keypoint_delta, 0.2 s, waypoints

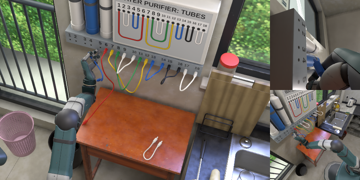R -132 1220 1224, 60 -44 67, -64 -76 8, 0, tips 14 39 124, 16 52 126, 7 44 73. Base. Camera 1649, 3 78 63, 100 -4 0

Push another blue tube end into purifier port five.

R500500500t501503500i501496500m500500501 B500500500
